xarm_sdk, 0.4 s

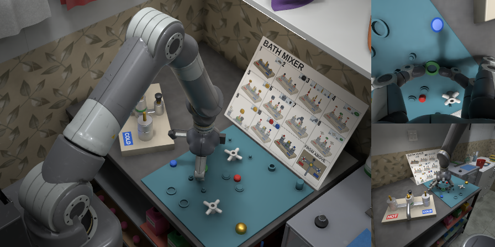R 577 106 15, 0 0 -100, 76 65 0, 28, tips 0 -29 157, 30 117 163, 0 22 159, -30 121 160. Base. Camera -219 -719 1343, 47 53 -71, 75 -66 0
arm.set_servo_cartesian([576.6, 106.5, 14.8, 180.0, -0.2, 130.6])
arm.set_gripper_position(158)
arm.move_thumb(0.0, -29.3, 157.4)
arm.move_index(30.3, 117.5, 163.2)
arm.move_middle(0.0, 22.3, 158.9)
arm.move_ring(-30.3, 121.0, 160.1)
base.move(0.0, 0.0, 0.0)

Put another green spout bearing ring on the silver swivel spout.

arm.set_servo_cartesian([575.5, 133.7, 46.1, 179.9, -0.2, 129.1])
arm.set_gripper_position(71)
arm.move_thumb(0.0, -25.5, 156.6)
arm.move_index(30.3, 112.3, 167.3)
arm.move_middle(0.0, 17.1, 157.8)
arm.move_ring(-30.3, 108.3, 169.1)
base.move(0.1, 0.0, 0.0)
